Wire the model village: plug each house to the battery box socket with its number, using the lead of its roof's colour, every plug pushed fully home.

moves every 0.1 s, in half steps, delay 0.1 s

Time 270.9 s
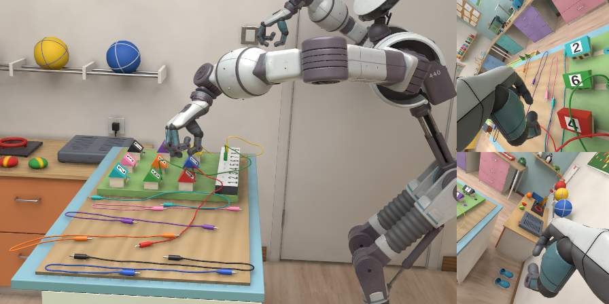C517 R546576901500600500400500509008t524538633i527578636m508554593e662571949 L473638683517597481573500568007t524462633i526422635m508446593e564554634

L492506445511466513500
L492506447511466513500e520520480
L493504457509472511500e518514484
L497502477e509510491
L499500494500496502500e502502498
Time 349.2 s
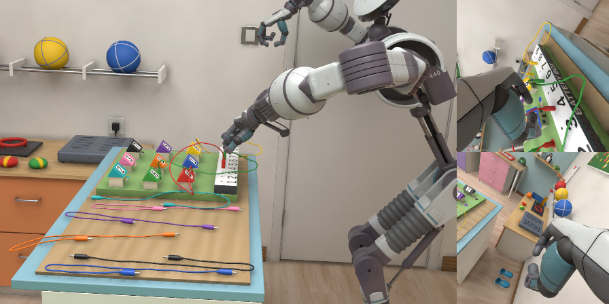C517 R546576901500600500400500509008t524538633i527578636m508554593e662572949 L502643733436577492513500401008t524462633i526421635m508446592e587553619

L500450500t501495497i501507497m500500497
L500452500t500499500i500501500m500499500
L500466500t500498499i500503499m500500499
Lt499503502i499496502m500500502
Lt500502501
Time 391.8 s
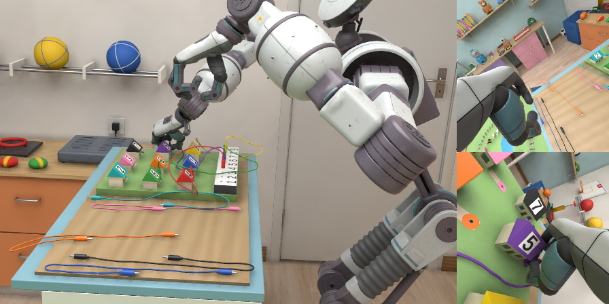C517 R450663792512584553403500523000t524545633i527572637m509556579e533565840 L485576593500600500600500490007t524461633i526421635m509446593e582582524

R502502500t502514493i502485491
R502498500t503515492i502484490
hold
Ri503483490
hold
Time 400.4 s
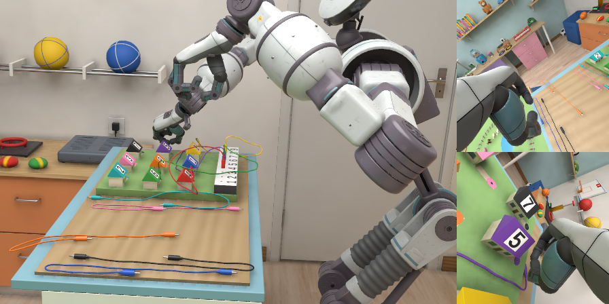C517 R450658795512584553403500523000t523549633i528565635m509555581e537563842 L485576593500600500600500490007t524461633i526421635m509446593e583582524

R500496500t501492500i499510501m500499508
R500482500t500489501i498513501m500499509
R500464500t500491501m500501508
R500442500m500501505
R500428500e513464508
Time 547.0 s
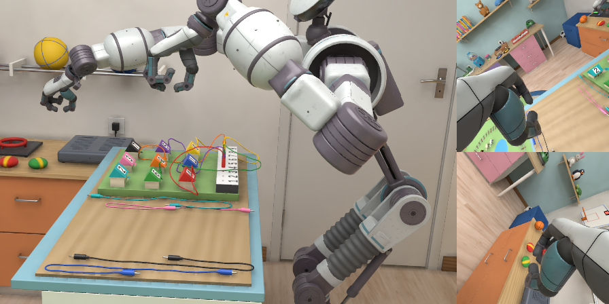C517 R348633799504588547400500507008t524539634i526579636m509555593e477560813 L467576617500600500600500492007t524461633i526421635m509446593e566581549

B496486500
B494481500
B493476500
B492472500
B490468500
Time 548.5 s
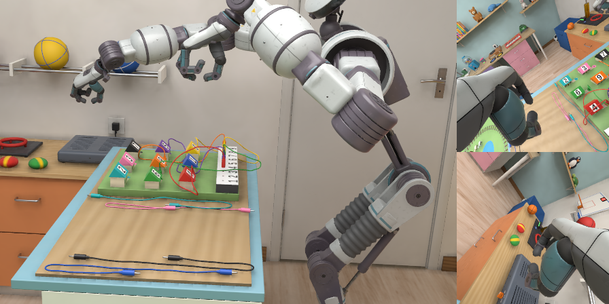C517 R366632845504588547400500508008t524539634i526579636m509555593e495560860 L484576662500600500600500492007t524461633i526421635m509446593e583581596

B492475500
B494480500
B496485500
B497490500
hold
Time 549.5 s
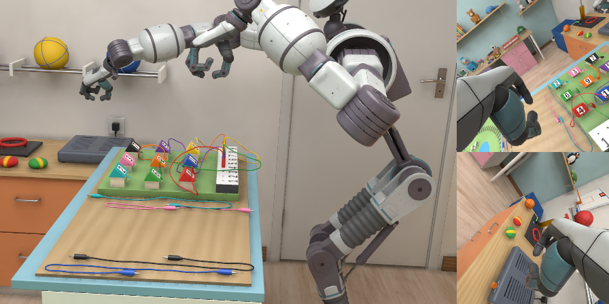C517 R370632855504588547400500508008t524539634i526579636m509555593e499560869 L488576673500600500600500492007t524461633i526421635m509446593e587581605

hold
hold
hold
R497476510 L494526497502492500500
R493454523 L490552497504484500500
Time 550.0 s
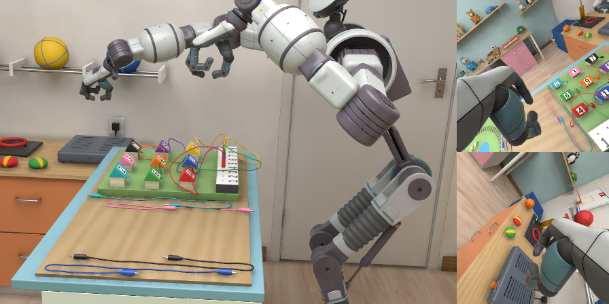C517 R370632856504588547400500508008t524539634i526579636m509555593e499559870 L488576673500600500600500492007t524461633i526421635m509446593e587582605

R488440549498500500500 L486570496508474499500
R486446569496500500500 L486570496510466499500
R496448588492500501500e519482543 L486568496512462501500
R515454592490500501500e533476566 L488562499510462503500
R549454580488500503500e553464601 L492558499510462503500
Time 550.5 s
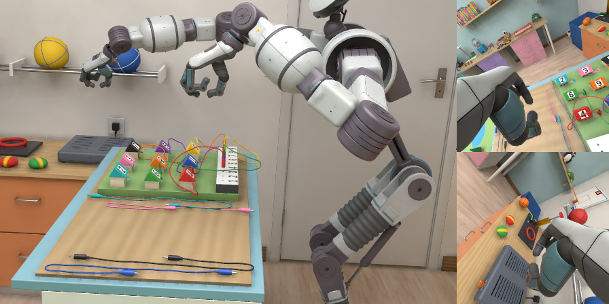C517 R368619871504590544400500508008t524539634i526579636m509555593e503555878 L485593672499600508598500518007t524461633i526421635m509446593e589594607

R580456560486500502500e571460619 L492554499510462503500
R601456546484500500500e584460625 L492552499510462503500
R607460535482500500500e591468617 L492548497509462505500
R608462527482500500500e594476608 L492548497507462507500
R610470523482500500500e595488600 L492552499507462505500
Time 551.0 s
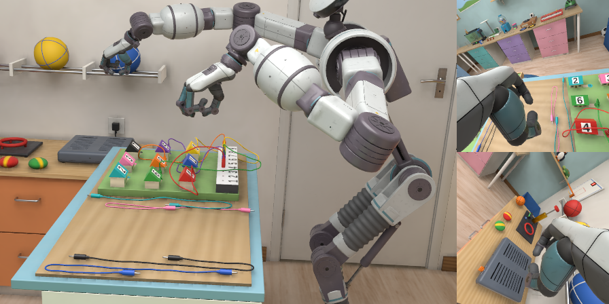C517 R389608884501595532400499507008t524539634i526579635m509555593e524546908 L482606672491598516587500549007t524461633i526421635m509446593e591601608

R610466521480500500500e594488590 L490548499507462507500
R611468519480502498500 L492548499507462507500
R611468515480502498500 L494550499507462507500
R613470513482500498500 L492548497507462509500
R611468513482500500500e603508564 L490548497507462509500
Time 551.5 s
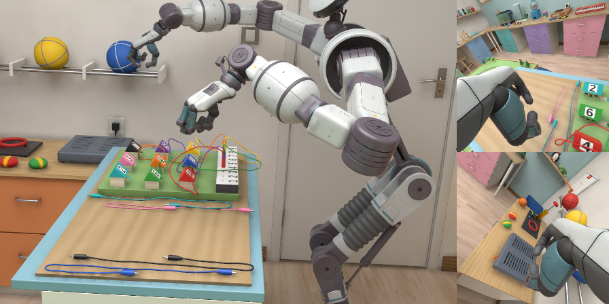C517 R417600888500598517400499508008t524539634i526579635m509555593e550546929 L480619672479596518566500575007t524461633i526421635m509446593e591602608

R613470513482500498500e600508556 L490550499505462509500
R611468511484500498500e603516552 L492550499505462509500
R611470511484500498500e599522546 L492550499503462508500
R611472511486500498500e600522540 L492554499503462508500
R611470511488500497500 L490554499503462510500
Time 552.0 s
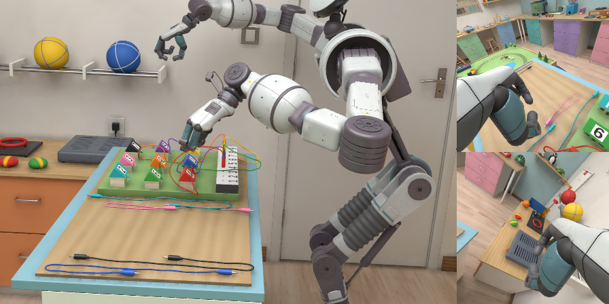C517 R445593891499600504400499508008t524539634i526579635m509555593e576550942 L477631671466593514538500593007t524461633i526421635m509446593e585602609

R613470511 L492560499503462510500
R611468511496500498500 L492564501501462510500
R611468511 L494572501501462510500e475590545
R611470511 L494578503499464510500e481584544
R611470513 L496576502499472508500e492566537
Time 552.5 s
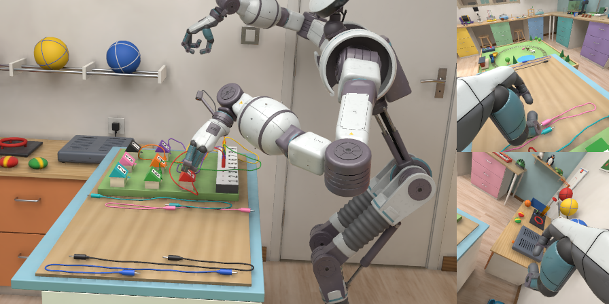C517 R473585894499600500400499508008t524539634i526579635m509555593e600559948 L475647671454589503506499600007t524461633i526421635m509446593e579624619

R609470513 L498570500500482504500e501550526
R602470510 L500556498e506528515
R592474509 L500544500e507518509
R578476507 L500524500e505506505
R562484507
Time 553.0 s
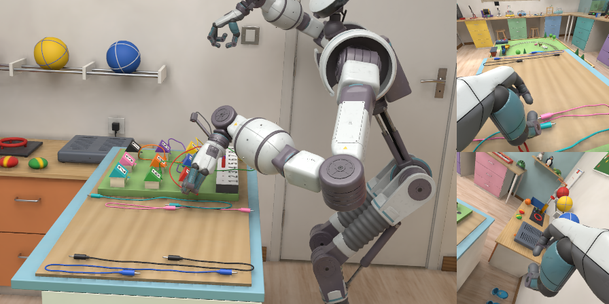C517 R499578897499600500400499508008t524539634i526579635m509555593e618569949 L474661671452588498495500600007t524461633i526421635m509446593e580631623

R536490504
hold
L498500500
R498500500
hold
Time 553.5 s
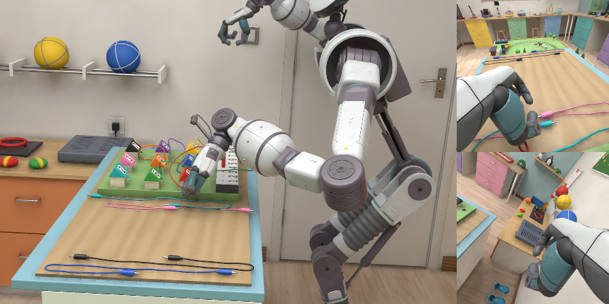C517 R505576897500600500400500508008t524539634i526579635m509555593e621571949 L474662671452588498495500600007t524461633i526421635m509446593e580631623

L496506504t500498500i500501500
L489518511500498502500t500496499i501503499m500500498
L484530516t500499500i500501500m500500501
L484536518500498500500i500501500m500500501
L488534513m500500501
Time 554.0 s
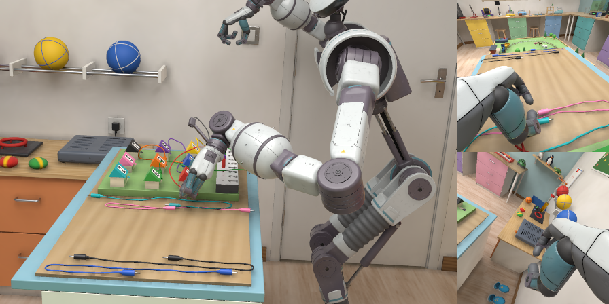C517 R505576897500600500400500508008t524539634i526579635m509555593e621571949 L472666673451587497494500600004t524459633i526423635m509446592e578636626

L493532509
L497526506
L500524504e502504502
L498518502
L492510501
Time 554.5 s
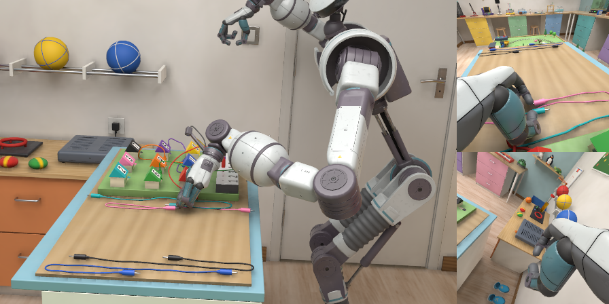C517 R505576897500600500400500508008t524539634i526579635m509555593e621571949 L470673675452587497494500600005t524460633i526423635m509446593e578639628

L490506503
L490504503
L491502505
L495504505
L498506504
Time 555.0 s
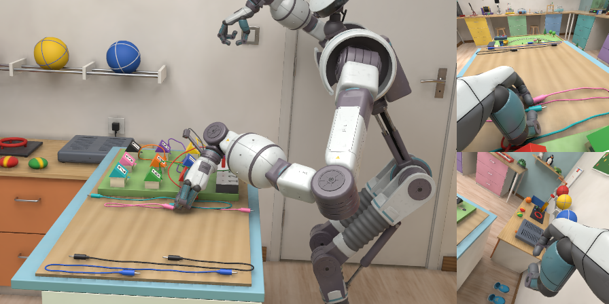C517 R505576897500600500400500508008t524539634i526579635m509555593e621571949 L468674676451587497494500600005t524460633i526423635m509446593e577641630

L500510502
L500510500
Li500499501
hold
Lt500498500i500500501
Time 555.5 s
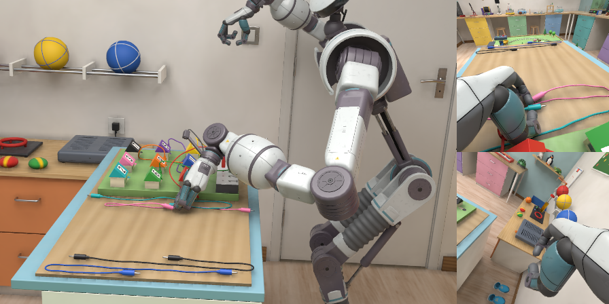C517 R505576897500600500400500508008t524539634i526579635m509555593e621571949 L468675676451587497493500600005t524460633i527425634m509446593e577641630

Lt500495500i500503501
hold
Lt500496500i500503501
Lt500501500i500499501
Lt500499499i500501500m500500499
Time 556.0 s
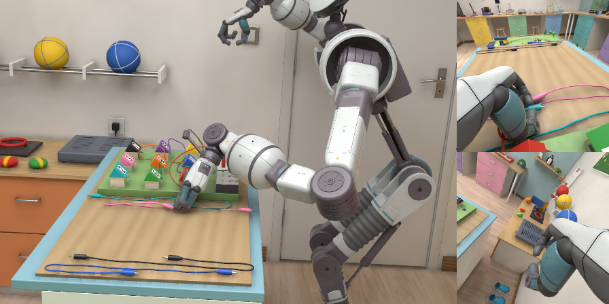C517 R505576897500600500400500508008t524539634i526579635m509555593e621571949 L468675676451587497493500600000t525456633i527427635m509446593e577641630

Lt500498498i500503499m500501496
Lt500497499
Lm500500496
Lm500500496
Lm500500496
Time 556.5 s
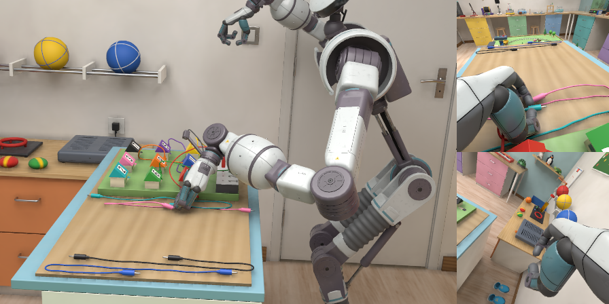C517 R505576897500600500400500508008t524539634i526579635m509555593e621571949 L468675676451587497493500600000t525456633i527428634m509446588e577641630

Lm500500496
L500502502m500500496
L500494502
L498488502m500499497
L498482498t500497499
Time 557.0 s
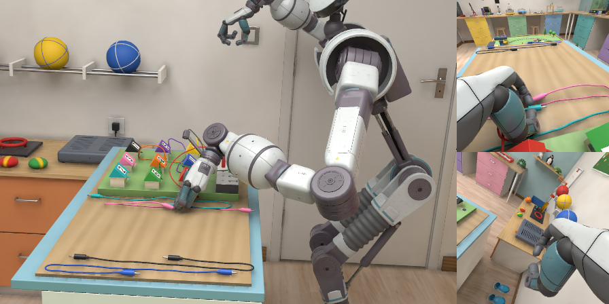C517 R505576897500600500400500508008t524539634i526579635m509555593e621571949 L468674676451587497494500600000t524456633i527428634m509446582e577641630

L500480496
L501480492
L501484494
L500492496
hold
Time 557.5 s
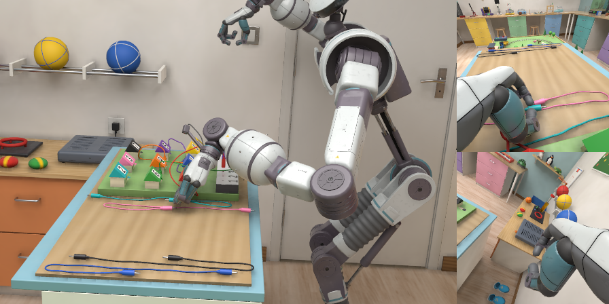C517 R505576897500600500400500508008t524539634i526579635m509555593e621571949 L468670675451587497494500600000t524456633i527428635m509445581e576640629

hold
L495482491t500497499i500503499e493486491
L490464483t501494498i501506498e490476485
L483444470t501493497m500500499e490466481
L483438460i501507497m500499498e495462477
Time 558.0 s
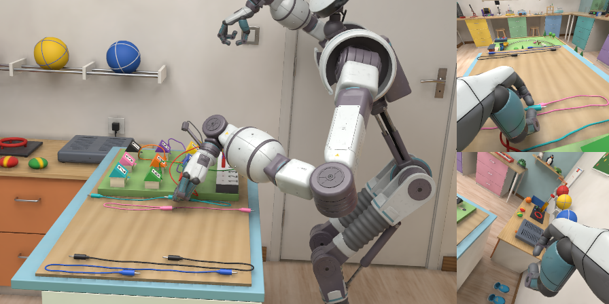C517 R505576897500600500400500508008t524539634i526579635m509555593e621571949 L467665673451587497493500600000t524455633i527429635m509445581e575636627

L480430443500504498500i501506497e502448466
L482430433500508496500t500496498i501504498e507436461
L481428425499510494500t500497499i500503499e513424455
L483430423499512492500m500500501e517418456
L485428426501514490500e519416458
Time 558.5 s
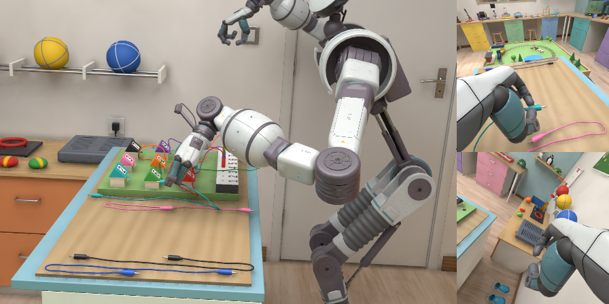C517 R505576897500600500400500508008t524539634i526579635m509555593e621571949 L462648657454589499499500600000t524455633i527429635m509444579e577619617

L486422430501516490500i501504498e521414460
L489416438499516490500t501496498e516414466
L492410445497516490500m500500499
L493406455497518490500t501495498i501505498
L496402461497520488500
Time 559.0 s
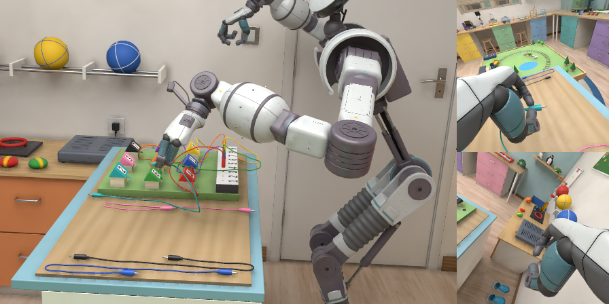C517 R505576897500600500400500508008t524539634i526579636m509555593e621571949 L459628641463593504512500599000t524455633i527429635m509444579e581599609

L498400470497520488500t500495498e502428484
L499398472497520488500t500496498i500504498e499432488
L499398474497520488500i500503498
L499398474497520488500m500500501
L499404476495520487500
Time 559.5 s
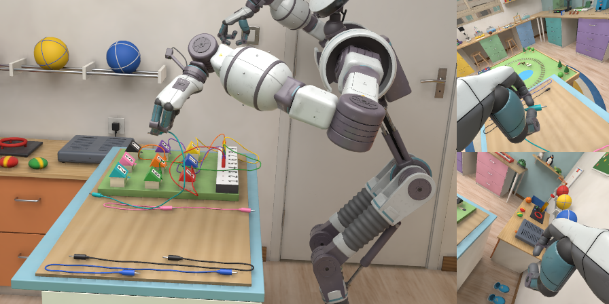C517 R505576897500600500400500508008t524539634i526579635m509555593e621571949 L459603634475597507530500596000t524455633i527429635m509444579e580583607

L499406476495518489500m500501501e463510510
L499408472495518489500
L500408466495520489500i501504498
L503410454493520489500
L504414444493518489500i501505498m500499499
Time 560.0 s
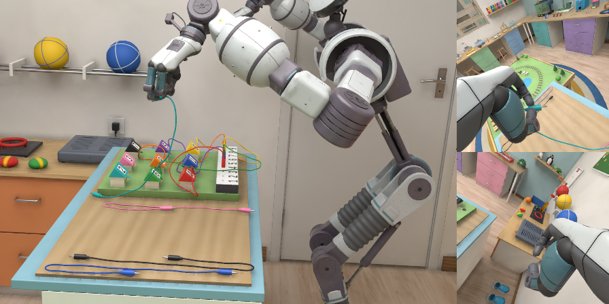C517 R505576897500600500400500508008t524539634i526579635m509555593e621571949 L460579626486599507546500589000t524455633i527429635m509445580e571583609

L506426432493516489500t501495498e484476502
L507438420493516491500t501494497i501506497e498472498
L508452410493516493500m500500499e509472495
L511462405495514493500e511480495
L511470403495512493500t500493497i501507497e511478495
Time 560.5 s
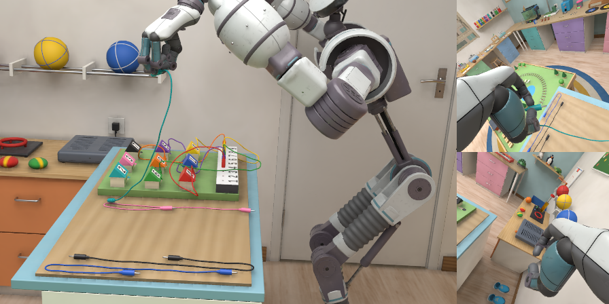C517 R505576897500600500400500508008t524539634i526579635m509555593e621571949 L462562607496600503558500581000t525455633i527429635m509444579e569578609

L511476403495510495500
L510480413494508497500i501507496
L509484423
L507486436
L506488450
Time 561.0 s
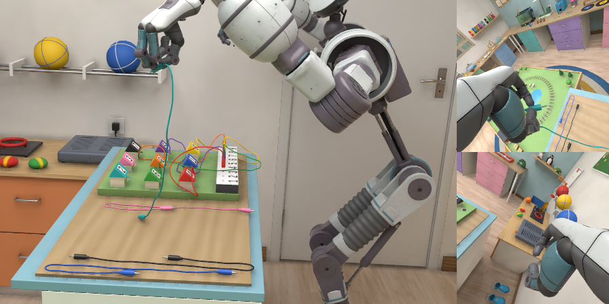C517 R505576897500600500400500508008t524539634i526579635m509555593e621571949 L465557584500600501564499577000t524455633i527429635m509444578e570575608

L503492470
L501498488i501506497
Lt500496498i501504498
Lt500497499
Lm500500501
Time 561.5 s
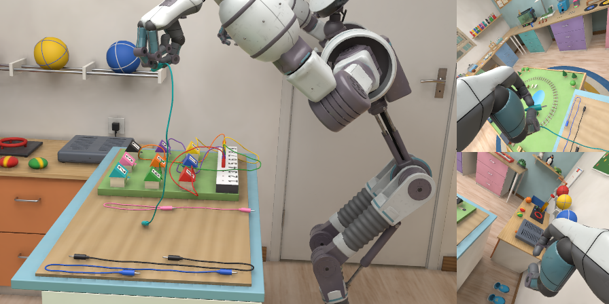C517 R505576897500600500400500508008t524539634i526579635m509555593e621571949 L465556579500600500563500577000t524455633i527429635m509444578e570574608

Li500503498
Lm500501502
hold
hold
hold
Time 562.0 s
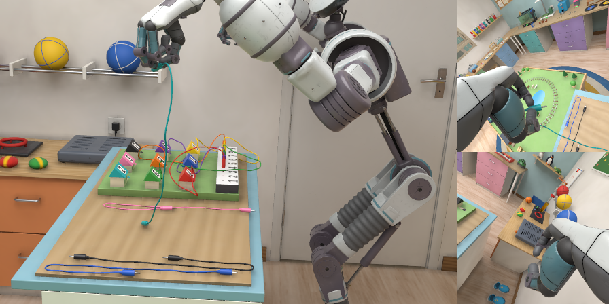C517 R505576897500600500400500508008t524539634i526579635m509555593e621571949 L465556579500600500563500577000t524456633i527429635m509445580e570574608

hold
hold
L500494500
L502488502
L507488509
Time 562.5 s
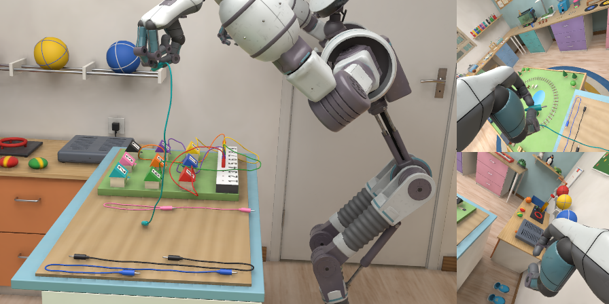C517 R505576897500600500400500508008t524539634i526579635m509555593e621571949 L465555579500600500563500577000t524456633i527429635m509445580e569574609

L516496518
L527514527e573466480
L535532532498502500500
L542548539498506498500t501496498i501504498e636416478
L541560543498508498500t501495498i501505498m500499499e630410491
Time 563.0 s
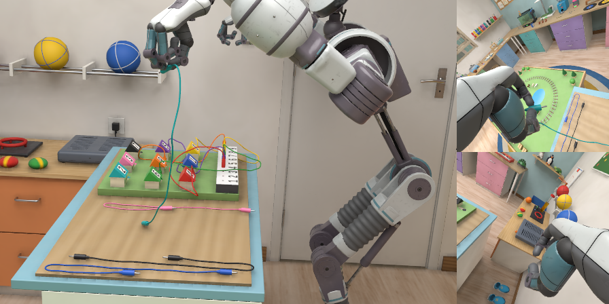C517 R505576897500600500400500508008t524539634i526579635m509555593e621571949 L472560586501600498565501576000t524455633i527429635m509445580e588564605

L543572545498510496500t501494497i501506497
L545582549498512496500t501493497
L546584558498514496500i502507496m500500499
L543582563496514496500t501492497
L532576574497516494500
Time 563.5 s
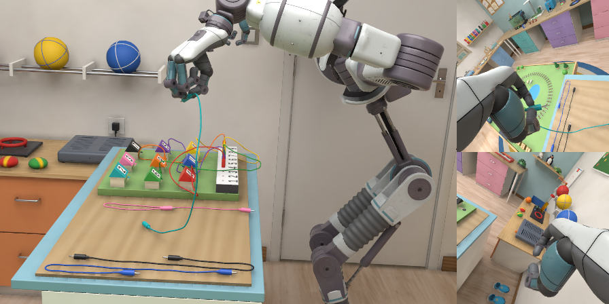C517 R505576897500600500400500508008t524539634i526579635m509555593e621571949 L483580599504600494572501569000t525455633i528429635m509444579e613547606

L519570583495518493500
L503562593495518493500
L493554598493520493500e477520493
L486546601493520493500
L484544603493520493500
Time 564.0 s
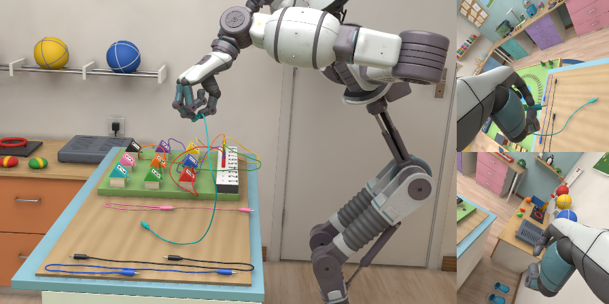C517 R505576897500600500400500508008t524539634i526579635m509555593e621571949 L485594622508599486583501556000t525455633i528429635m509444579e611548606

L484544603491520493500
L482544603491520493500
L480544602491522493500
L474544600491522493500
L465544597491522495500t500493497
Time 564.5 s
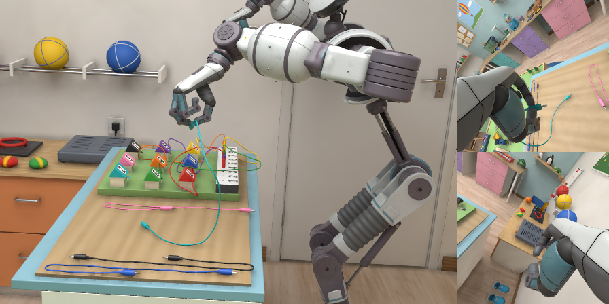C517 R505576897500600500400500508008t524539634i526579635m509555593e621571949 L480605647510596476592500540000t525455633i528429635m509444579e593561604

L455542593489520495500t500494497i500506497
L445540590489522495500t500497498i499504498m500500499e380602524
L435536587488522497500i500504498m501500500
L428532582488522499500
L426532580488520497500m500500501
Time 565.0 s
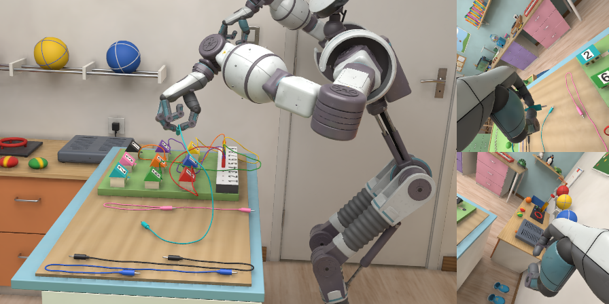C517 R505576897500600500400500508008t524539634i526579635m509555593e620571949 L465615669508593465597500522000t524455633i527429635m509444579e564585611

L424532578488520497500
L424532578488520499500
L424534578488520501500t501496498
L426532578490518501500t501495498i501505497e421540559
L426532578490518501500t501494498i501506497
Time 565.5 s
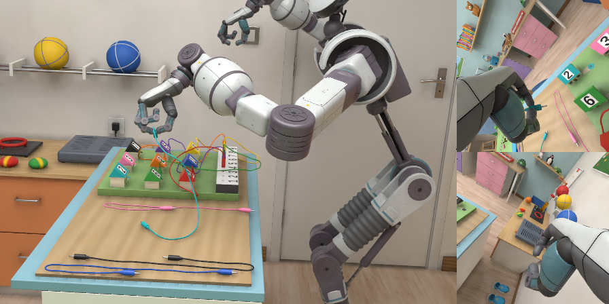C517 R505576897500600500400500508008t524539634i526579635m509555593e620571949 L446622689503589455600499506000t525455633i527429635m509444579e539601627

L424530578492518501500t501493497m500500499
L424534578492516501500i501507497
L425534576492516503500t501493497i501507496
L432548569492514503500
L441564560494512503500e464524548
